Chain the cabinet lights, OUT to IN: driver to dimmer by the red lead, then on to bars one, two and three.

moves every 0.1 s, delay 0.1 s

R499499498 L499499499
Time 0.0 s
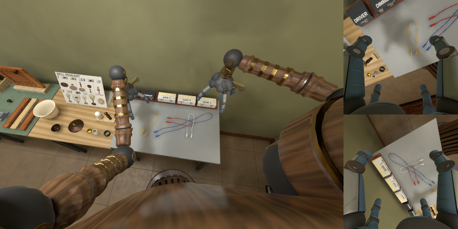C562 R570678378500600500402500482195t500390679i609500679m500609679r391500679e649596310 L432700377500600500598500518195t500610679i610500679m500390679r390500679e444664279

B500503500
B502512500
L498500498 B504524500
B505536500
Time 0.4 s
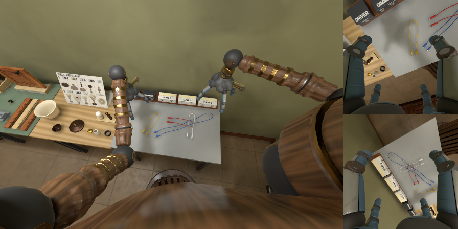C562 R569678378499600500402499482195t500390679i609500679m500609679r391500679e647596310 L431699378499600500598501518195t500610679i610500679m500390679r390500679e443664280

B506546500
B507554500
B508560500
B509563500
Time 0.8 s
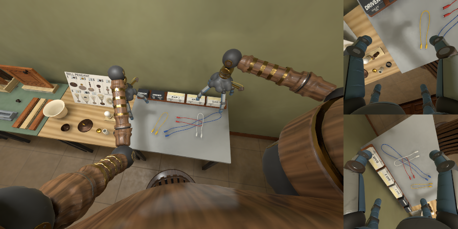C562 R569678378500600500402500482195t500390679i609500679m500609679r391500679e651596311 L431700377500600500598500518195t500610679i610500679m500390679r390500679e447664279

B509564499
B509562499
B508558500
R500499499 B507552500
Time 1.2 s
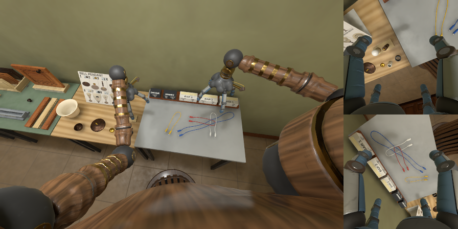C562 R571678378500600500402500482195t500390679i609500679m500609679r391500679e649596310 L432700377500600500598500518195t500610679i610500679m500390679r390500679e445664280

B506545500
B505536500
B503524500
B502512500
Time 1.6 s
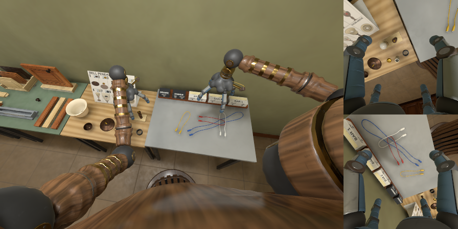C562 R571678378500600500402500482195t500390679i609500679m500609679r391500679e652596310 L433700377500600500598500518195t500610679i610500679m500390679r390500679e448664280

hold
hold
hold
hold
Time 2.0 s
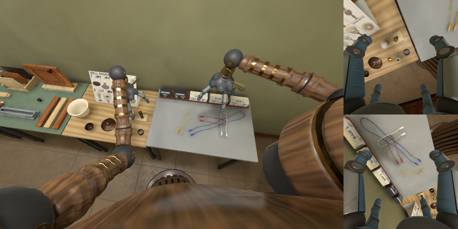C562 R570678378500600500402500482195t500390679i609500679m500609679r391500679e648596310 L432700377500600500598500518195t500610679i610500679m500390679r390500679e444664279

hold
hold
hold
hold
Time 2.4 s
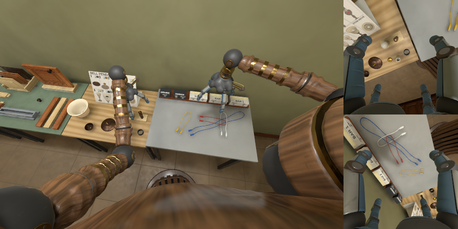C562 R570678378500600500402500482195t500390679i609500679m500609679r391500679e648596310 L432700377500600500598500518195t500610679i610500679m500390679r390500679e444664279

hold
hold
hold
L498499499e508498504
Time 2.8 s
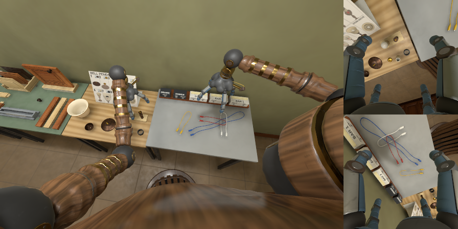C562 R570678378500600500402500482195t500390679i609500679m500609679r391500679e648596310 L432700377500600500598500518195t500610679i610500679m500390679r390500679e444664279

R497498498 Le514498505
Le517499506
Le519499507
Le521499507
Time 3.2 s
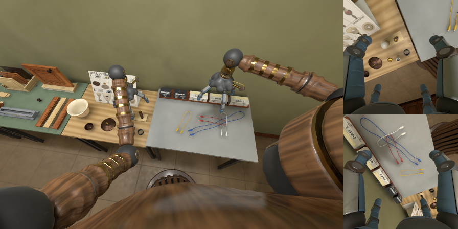C562 R570677378500600500402500482195t500390679i609500679m500609679r391500679e649596310 L432699378500600500598500518195t500610679i610500679m500390679r390500679e449663280

Le521499508
Le520499508
Re499504503 Le520499509
Re499504503 Le520499509
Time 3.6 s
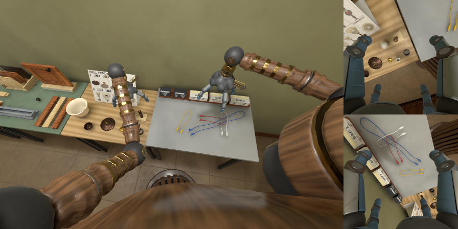C562 R570674378500600500402500482195t500390679i609500679m500609679r391500679e649594311 L432696377500600500598500518195t500610679i610500679m500390679r390500679e457661282

Re499505503 Le521499510
Re500505503 Le520499510
Re500505503 Le519499510
R499498499e500506503 Le519499511
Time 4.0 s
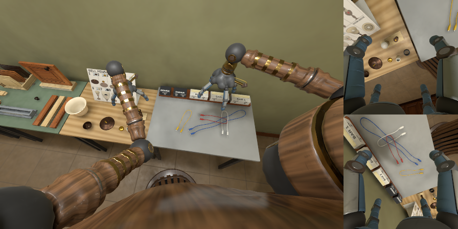C562 R570670378500600500402500482195t500390679i609500679m500609679r391500679e649592311 L432692378500600500598500518195t500610679i610500679m500390679r390500679e466657285

Re500507503 L499499498e519499511
Re500507503 Le518499512
Re500507503 Le517499512
Re500507503 Le516500512
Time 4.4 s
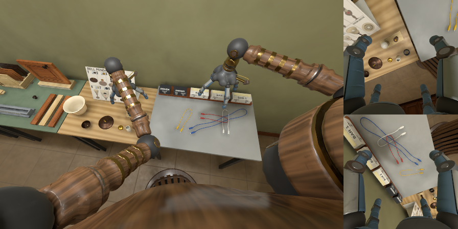C562 R570665379500600500402500482195t500390679i609500679m500609679r391500679e650589311 L432687377500600500598500518195t500610679i610500679m500390679r390500679e474652289

Re500507503 Le516500512
Re500508503 Le515499512
Re500508503 Le514499512
Re500508503 Le514500512
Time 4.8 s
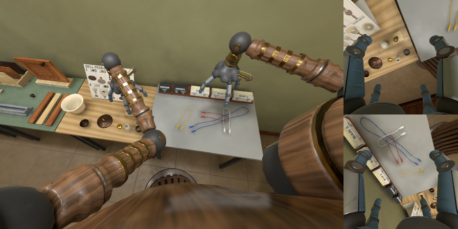C562 R570658378500600500402500482195t500390679i609500679m500609679r391500679e650586312 L432680377500600500598500518195t500610679i610500679m500390679r390500679e481646293

Re500509504 Le513500512
Re500509503 Le513500512
Re500508503 Le512500512
Re500509503 Le511500511
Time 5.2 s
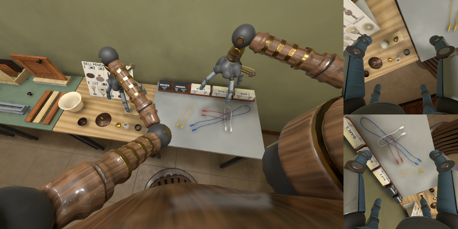C562 R570651379500600500402500482195t500390679i609500679m500609679r391500679e651582313 L432673377500600500598500518195t500610679i610500679m500390679r390500679e487639297

Re499509503 Le510500511
Re499509503 Le510500511
Re499509503 Le510500511
Re499509503 Le509500511
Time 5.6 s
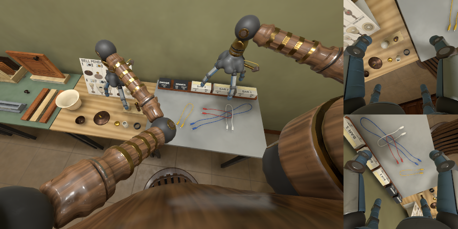C562 R570644379500600500402500482195t500390679i609500679m500609679r391500679e651579313 L432666377500600500598500518195t500610679i610500679m500390679r390500679e492634301

Re499508503 Le508501510
Re499508503 Le507501510
Re499509503 Le507500509
Re499509503 Le507500509
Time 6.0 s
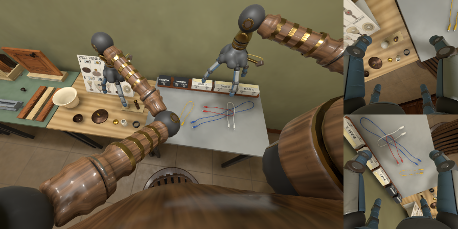C562 R570636378500600500402500482195t500390679i609500679m500609679r391500679e651573314 L432658377500600500598500518195t500610679i610500679m500390679r390500679e495626305

Re499508503 Le506501509
Re499509503 Le505501508
Re499509503 Le505500508
Re499508503 Le505500508
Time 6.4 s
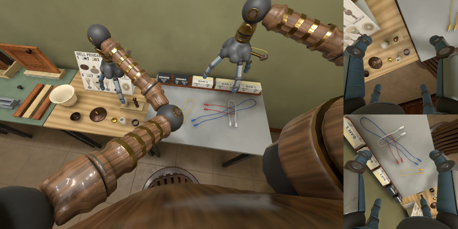C562 R570628378500600500402500482195t500390679i609500679m500609679r391500679e651570315 L432650377500600500598500518195t500610679i610500679m500390679r390500679e498619308

Re499508503 Le504501507
Re498508503 Le504501507
Re498508503 Le504501506
Re498507503 Le503501506
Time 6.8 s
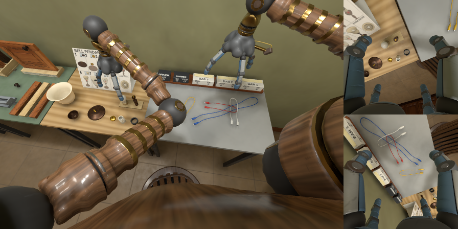C562 R570622379500600500402500482195t500390679i609500679m500609679r391500679e651566315 L432644377500600500598500518195t500610679i610500679m500390679r390500679e501613311

Re499507502 Le503500505
Re498507502 Le503500505
Re498507502 Le502501505
R499500498e498506502 Le502501505
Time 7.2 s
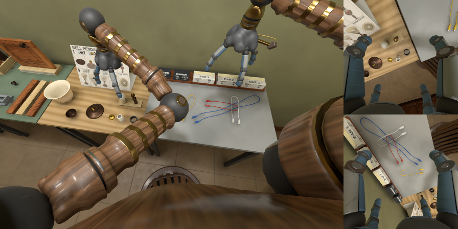C562 R570616379500600500402500482195t500390679i609500679m500609679r391500679e651563316 L432638377500600500598500518195t500610679i610500679m500390679r390500679e502608313

Re498506502 Le502501504
Re498506502 Le501501503
Re498505502 Le501500503
Re498505502 Le501500503
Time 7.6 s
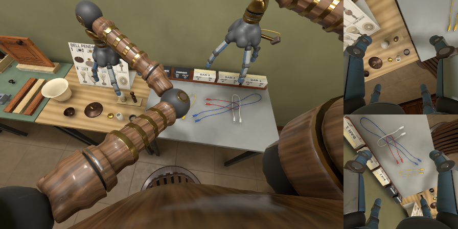C562 R570611378500600500402500482195t500390679i609500679m500609679r391500679e651560316 L432633377500600500598500518195t500610679i610500679m500390679r390500679e503603314

Re498505502 Le501501503
hold
Re499504502 Le500500502
Re499504502 L499500498e500500502
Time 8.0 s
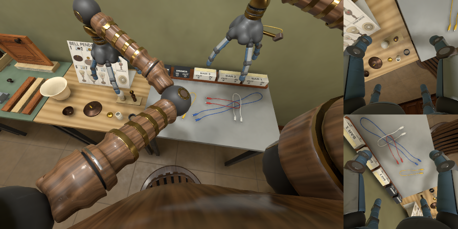C562 R570608379500600500402500482195t500390679i609500679m500609679r391500679e651558316 L432630377500600500598500518195t500610679i610500679m500390679r390500679e504601315

Le500501502
hold
R499500499 L499500499
hold
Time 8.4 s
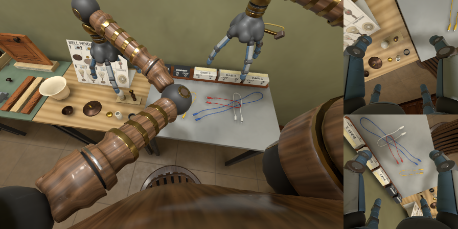C562 R570607379500600500402500482195t500390679i609500679m500609679r391500679e651557316 L432629377500600500598500518195t500610679i610500679m500390679r390500679e504599316

hold
R499499498
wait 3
Ri505500498r495500498
Ri517500492r483500492
Ri522500489r478500489
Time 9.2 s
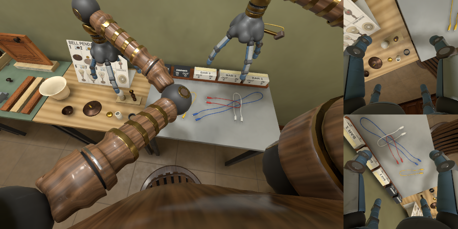C562 R570607379500600500402500482195t500390679i610500679m500609679r390500679e651558316 L432629377500600500598500518195t500610679i610500679m500390679r390500679e504599316

Ri525500486r475500486
Ri518500489r482500489
Ri513500491r487500491
Ri509500492r491500492
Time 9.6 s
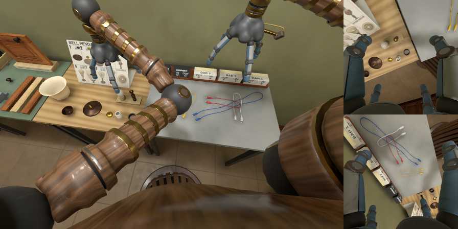C562 R570607379500600500402500482195t500390679i637500665m500609679r363500665e651558316 L432629377500600500598500518195t500610679i610500679m500390679r390500679e504599316

hold
Rt500502500m500498500
R498503499500499500500t500508500m500492500e499498501
R498507500500498500500t500512500m500488500e499496501
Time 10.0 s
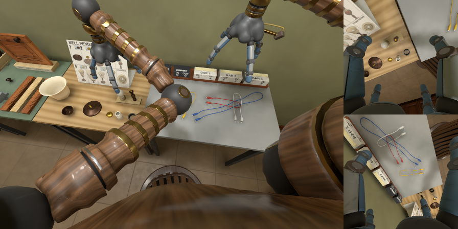C562 R570607379500600500402500482195t500391679i645500658m500609679r355500658e651558316 L432629377500600500598500518195t500610679i610500679m500390679r390500679e504599316

R498508500500497500500t500511500i501500500m500489500r499500500e499493500
R498509500500497500500t500508500m500489500e499493500
R497514501501495500500t500506500m500489500
R496519502501492500500t500505500m500489500
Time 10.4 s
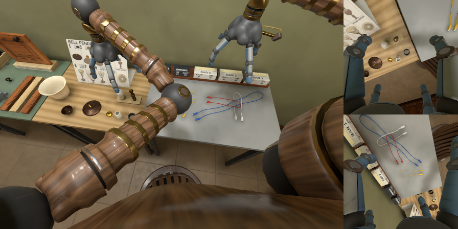C562 R569609379500600499402500479174t500403679i647500657m500597679r353500657e651553316 L432628377500600500598500518195t500610679i610500679m500390679r390500679e504599316

R496524502500490500500t500506500m500489500
R496525503500490500500t500507500m500489500
R496526503500489500500t500508500m500489500e498515505
R495526503501488500500t500508500m500489500e496513505
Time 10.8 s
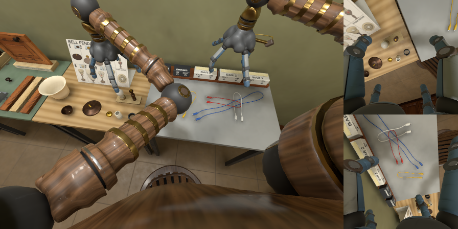C562 R568618381500600499406500467154t500410679i646500657m500584679r354500657e650560318 L432627378500600500598500518195t500610679i610500679m500390679r390500679e504599316

R495526502501487500500t500508500m500489500
R495527502501486500500t500508500m500489500
R495527503501486500500t500508500m500488500
R496528503501486500500t500508500m500488500
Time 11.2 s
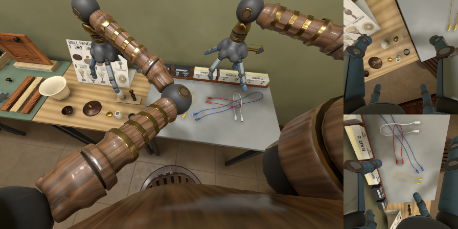C562 R567633383500600500415500447128t500421679i646500657m500569679r354500657e649567319 L432628377500600500598500518195t500610679i610500679m500390679r390500679e504599316

R496528503500485500500t500508500m500488500e495514505
R496527503500485500500t500511500m500487500e495512505
R496526503501485500500t500512500m500487500e494514505
R495527503501486500500t500512499m500487495e494523503
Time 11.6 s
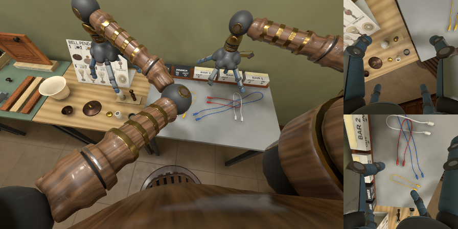C562 R565644384500600499428499431107t500430679i646500657m500557679r354500657e647573321 L432628377500600500598500518195t500610679i610500679m500390679r390500679e504599316

R496527503501486500500t500513500m500487490e493525503
R496528502501485500500t500513500m500489488e494519503
R496527503501486500500t500512499m500488488
R496527503501487500500t500513491m500489492
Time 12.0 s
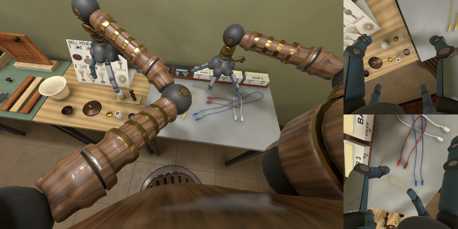C562 R564658387500600500448500415071t500448679i646500657m500539671r354500657e645581322 L432628377500600500598500518195t500610679i610500679m500390679r390500679e504599316

R496526503501487500500t500512487m500489496
R496526502500488500500t500511486m500491498
R496525502500489499500t500512492
R496523502501489500500t500509496m500495500
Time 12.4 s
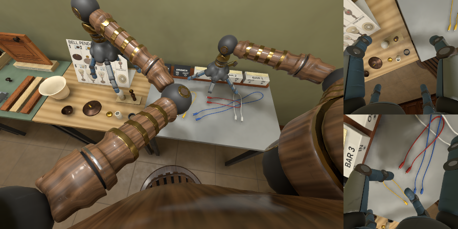C562 R562670388500600499465499406043t500464667i646500657m500527663r354500657e642587323 L432628377500600500598500518195t500610679i610500679m500390679r390500679e504599316

R497520502501491500500t500507499m500495500
R498517501501493500500t500504499
R498515500501495500500t500504500m500497500e495505503
R498514500500495500500t500504500
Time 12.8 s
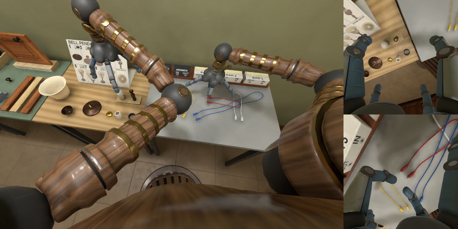C562 R561679389500600500478500402029t500473663i646500657m500522663r354500657e640591324 L432628377500600500598500518195t500610679i610500679m500390679r390500679e504599316

R498511500500496500500t500505500
R498507499t500501500
R499505499501499500500t500503498i498500501m500495497r502500501
R499504499501498500500t500502500i499500500m500499500r501500500
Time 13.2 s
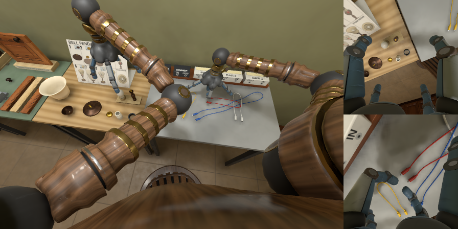C562 R561685390500600499484499401022t500478663i646500657m500520663r354500657e639593325 L432628377500600500598500518195t500610679i610500679m500390679r390500679e504599316

R499502499t500503498i499500500m500496497r501500500
Rt500507496i495500504m500491494r505500504
Rt500501501i502500499m500502501r498500499
Ri502500499r498500499
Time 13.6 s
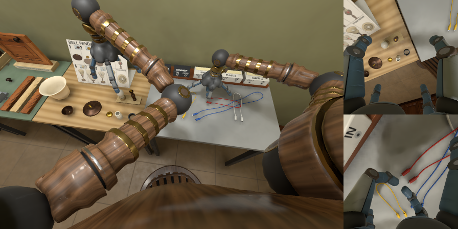C562 R560687390500600500486500401014t500481661i644500659m500515660r356500659e639594325 L432628377500600500598500518195t500610679i610500679m500390679r390500679e504599316

Rt500497503
hold
hold
hold
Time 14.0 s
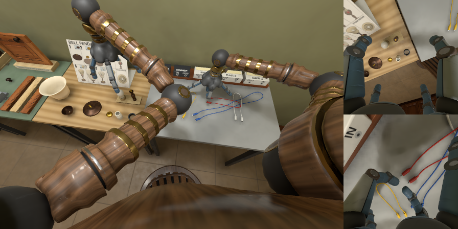C562 R560687390500600500486500401018t500481663i646500658m500519663r354500658e639594325 L432628377500600500598500518195t500610679i610500679m500390679r390500679e504599316

hold
R499498498
R498498498
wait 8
R505501498500501500500
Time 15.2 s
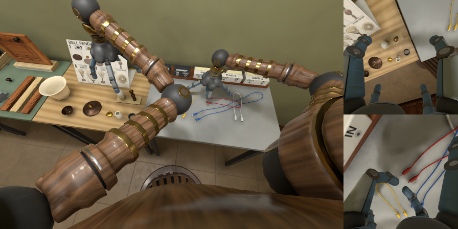C562 R560687390500600500486500401018t500481663i646500658m500519663r354500658e639594325 L432628377500600500598500518195t500610679i610500679m500390679r390500679e504599316

R512505497500502501500
R519510495500503502500
R522515494501505502500
R517518495501504502500
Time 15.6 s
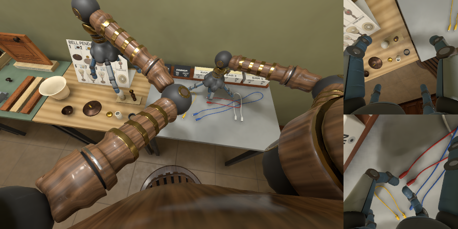C562 R565689389498600500483500401018t500481663i646500658m500519663r354500658e642595320 L432628377500600500598500518195t500610679i610500679m500390679r390500679e505599316

R510519497500502501500
R505517498500501500500
R502514498
R500509498
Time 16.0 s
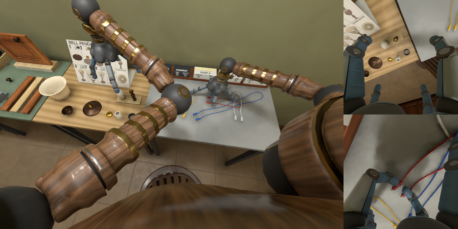C562 R571698388496600500479500402018t500481663i646500658m500519663r354500658e643600316 L431628378500600500598500518195t500610679i610500679m500390679r390500679e504599316

R500505499
hold
Ri498500501m499503502
hold
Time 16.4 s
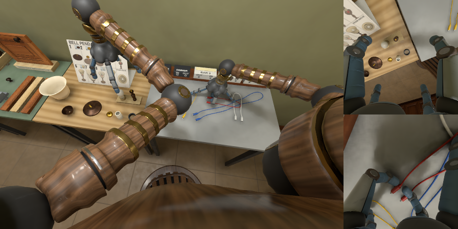C562 R571700388498600500479500402017t500481663i647500657m501517661r354500658e643601316 L432628378500600500598500518195t500610679i610500679m500390679r390500679e505599316

Rm498503503
Ri498500502m498503503
Rt500503500m498500502
R499501499t500505500i499500502m499497501
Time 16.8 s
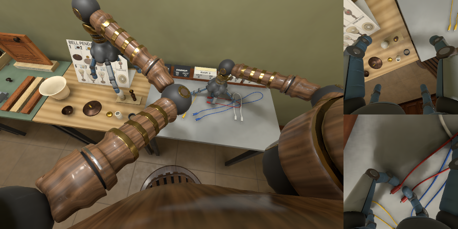C562 R571700388498600500479499402017t500481663i647500656m501518662r354500658e643601316 L432628378500600500598500518195t500610679i610500679m500390679r390500679e504599316

R499500499t500505500m499496501
Rt500505500m499496501
Rt500505500m499495500
Rt500505500m499495500
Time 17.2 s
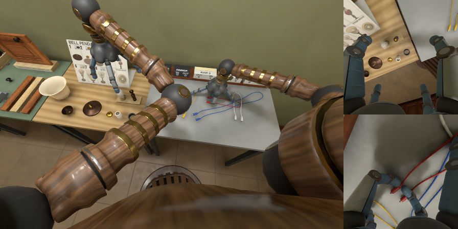C562 R571700388498600500479499402008t500486663i647500656m501514663r354500658e643601316 L432628378500600500598500518195t500610679i610500679m500390679r390500679e504599316

R500501499t500505500m499495500
Rt500501499m499498499
Rt500504497i497500503m500495496r502500502
R500499499t500506495i493500506m500491493r506500505
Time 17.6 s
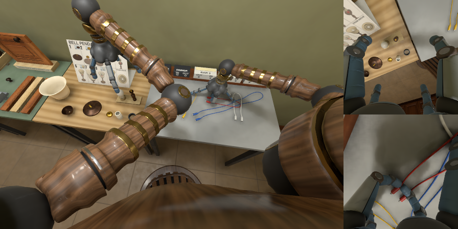C562 R571700388498600500479500402001t500490664i647500657m500511664r354500658e643601316 L432628378500600500598500518195t500610679i610500679m500390679r390500679e504599316

R500495499i492500507r508500507
R500492499i491500507r508500507e503496499
R499488499t500504498i492500506m500494497r508500506e503494500
R499485499i492500506e502494501 L499499498
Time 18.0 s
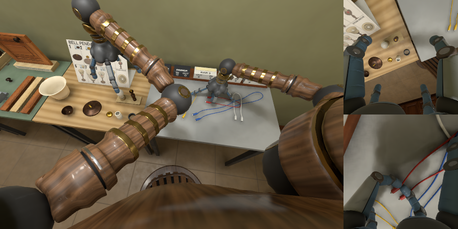C562 R571698388498600500479500402000t500491663i643500660m500510663r360500663e644599316 L432628378500600500598500518195t500610679i610500679m500390679r390500679e504599316

R499483499t500503498i492500506m500496497
R499485499i492500505r503500502
R499488499i494500504m500495497r503500502
R499492499
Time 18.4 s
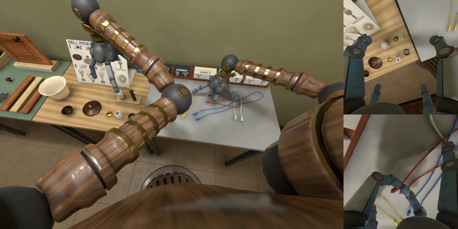C562 R571692388497600501479500402000t500491664i632500668m500511663r367500668e645596316 L432628377500600500598500518195t500610679i610500679m500390679r390500679e504599316

R499495499
hold
hold
hold
